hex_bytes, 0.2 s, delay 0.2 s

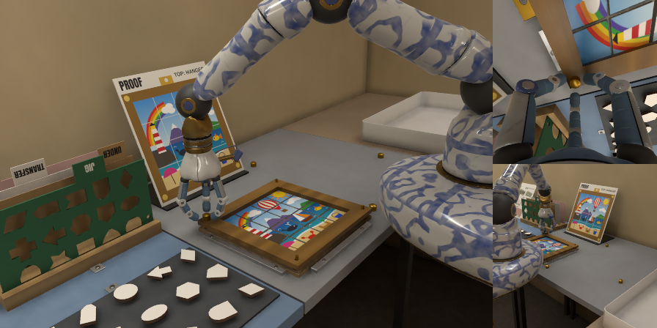R -117 453 851, 0 100 0, -3 0 -100, 32, tips 0 -24 146, 21 12 147, -20 12 146. Base. Camera 1321, -2 37 93, 100 6 0

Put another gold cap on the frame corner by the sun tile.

8DE5A87C68027FE927C65800800800800800800800800800800800800
